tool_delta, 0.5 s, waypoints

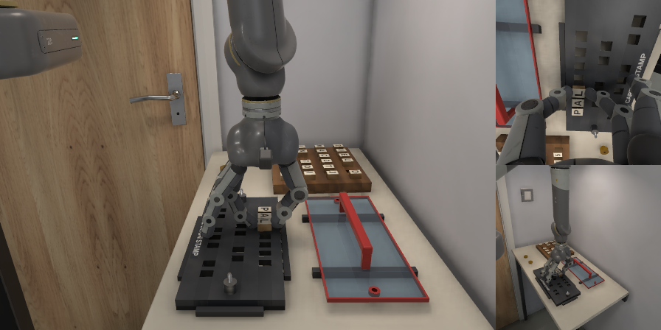R 16 310 554, 0 100 0, -100 0 4, 20, tips 0 -22 176, 30 94 176, 0 21 178, -30 98 175. Camera 354, -1 36 93, 100 4 0

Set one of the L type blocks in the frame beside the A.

R494495482500500500513t500492500i500514493m500507500r500514492
